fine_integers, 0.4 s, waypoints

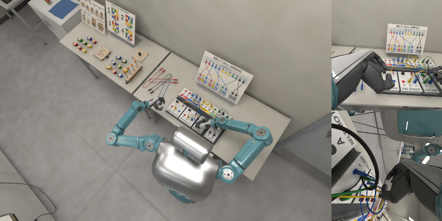R 398 45 947, 44 65 -62, -82 57 0, 8, tips 17 30 106, 18 62 108, 7 43 74. L 378 321 1062, 7 -70 -71, -100 -9 -1, 9, tips 17 -30 106, 17 -65 108, 6 -43 74. Base. Camera -104 -96 2387, 31 27 -91, 40 -91 -13
39760,4469,94698,-10650,20252,5226,796,1740,2994,10626,1796,6237,10768,658,4343,7393,37812,32129,106155,18452,-16974,7716,935,1730,-2983,10623,1747,-6498,10767,647,-4338,7388,0,0,0

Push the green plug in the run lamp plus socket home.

40421,5389,91024,-10411,20391,5082,769,1767,2959,10603,1822,6380,10799,636,4364,7384,37796,32136,106182,18452,-16973,7714,979,1729,-2977,10624,1713,-6490,10755,643,-4269,7371,1,-49,-6
